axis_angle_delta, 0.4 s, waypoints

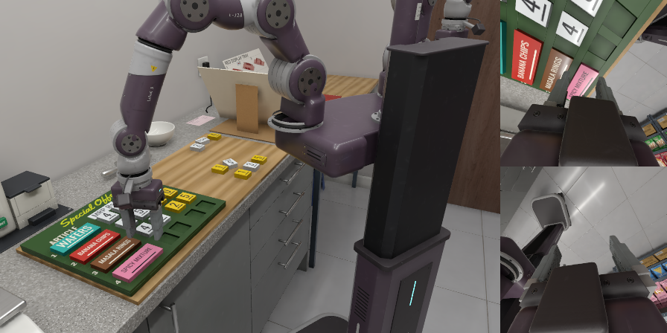R 95 -430 1223, 0 0 -100, 0 -100 0, 94. L 105 565 995, 0 0 -100, -65 -76 0, 52. Base. Camera -610 729 1493, 76 -47 -44, -53 -85 -2

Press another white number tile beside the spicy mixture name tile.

right position: 0.1 0.0 0.0; rotation: 0.87 0.50 -0.01 0.1
left position: 6.2 -6.5 0.3; rotation: -0.01 0.01 1.00 39.0
base: 0.0 0.0 0.0
